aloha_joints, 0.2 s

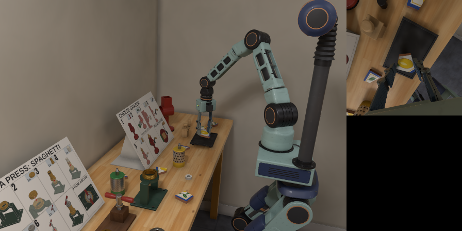R joints 54 34 23 109 -19 41 28, 415 -272 77, 1 -1 -100, -74 -68 0, 51. Torso joints 321. Base. Camera 70 1398 782, 28 -90 -34, -95 -31 3
[0.939, 0.589, 0.404, 1.895, -0.339, 0.710, 0.486, 0.37, 0.321, 0.000, 0.000, 0.000]

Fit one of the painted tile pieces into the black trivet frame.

[0.967, 0.727, 0.435, 1.674, -0.375, 0.971, 0.237, 0.30, 0.321, 0.000, 0.000, 0.000]
